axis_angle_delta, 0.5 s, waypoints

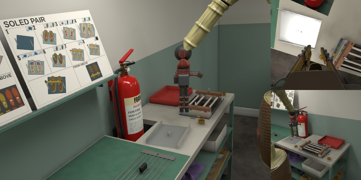R 559 15 117, 1 1 -100, 8 -100 0, 38. Base. Camera 462 1263 645, 25 -91 -32, -97 -23 -9

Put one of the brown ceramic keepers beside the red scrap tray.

position: -5.1 -15.1 -0.2; rotation: 0.00 0.01 -1.00 22.5
base: 0.0 0.0 0.0
